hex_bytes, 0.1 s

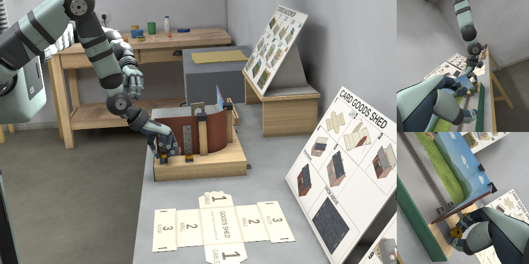R -127 513 1206, 9 100 -4, 97 -8 22, 19, tips 12 21 104, 20 53 106, 6 51 105, -8 36 47. L -241 398 1422, -4 89 -44, -58 34 74, 39, tips 13 -13 105, 20 -65 106, 5 -65 106, -8 -34 56. Base. Camera 590, -2 35 94, 100 5 0

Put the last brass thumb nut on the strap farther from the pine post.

80080080D800800800F4180080080080080080080080080080080080080080080080080080082E800800800800800800800800800800800800800800800
